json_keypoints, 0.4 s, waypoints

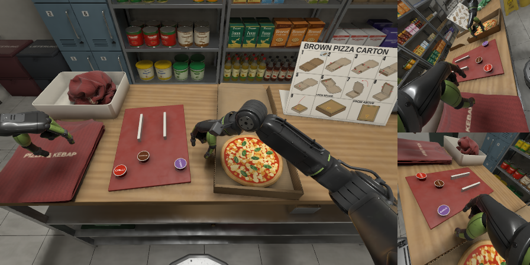R 463 -4 80, -21 25 -94, 76 65 0, 31, tips 15 15 124, 15 79 125, 6 43 74, -10 40 65, -21 39 59. L 421 405 156, 9 -16 -98, -50 85 -18, 39, tips 18 -8 124, 21 -81 126, 7 -44 74, -10 -41 66, -21 -39 60. Base. Head 0 49. Camera 100 2 577, 66 0 -75, 0 -100 0
{"right": {"points": [488.1, -33.6, 193.5, 443.0, -20.4, 80.2, 482.1, 12.9, 80.1], "thumb": [14.9, 14.8, 124.3], "index": [14.8, 79.1, 125.3], "middle": [6.4, 43.2, 74.2], "ring": [-10.0, 39.9, 65.5], "little": [-21.1, 39.3, 59.4]}, "left": {"points": [409.3, 424.2, 273.8, 405.9, 430.4, 150.4, 435.3, 380.0, 161.4], "thumb": [18.2, -7.8, 124.2], "index": [21.5, -80.9, 125.9], "middle": [6.6, -43.5, 74.0], "ring": [-9.7, -40.7, 65.7], "little": [-21.5, -38.9, 59.7]}, "base": [0.0, 0.0, 0.000], "head": [-0.002, 0.850]}

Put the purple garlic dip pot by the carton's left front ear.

{"right": {"points": [479.6, 14.8, 182.2, 420.9, 43.4, 78.2, 460.4, 77.1, 78.1], "thumb": [14.6, 14.4, 124.3], "index": [14.8, 79.8, 124.9], "middle": [6.4, 43.5, 73.7], "ring": [-10.0, 39.9, 65.7], "little": [-21.6, 39.3, 59.7]}, "left": {"points": [409.2, 423.5, 274.6, 406.1, 430.9, 151.2, 435.8, 380.4, 161.8], "thumb": [18.3, -7.8, 124.1], "middle": [6.7, -43.6, 73.5], "little": [-21.1, -39.0, 59.2]}, "base": [0.0, -0.5, 0.000], "head": [0.001, 0.848]}
